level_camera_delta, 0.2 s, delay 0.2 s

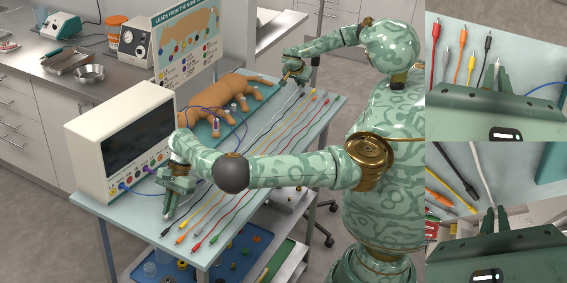R 352 973 1768, 31 82 48, -83 -1 56, 10. L -144 977 1018, -24 89 -39, -83 2 55, 10. Base. Camera 1003, -1 58 81, 100 2 0

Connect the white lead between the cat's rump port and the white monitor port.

R490454492494514521490 L508474524500522500490 B500500500
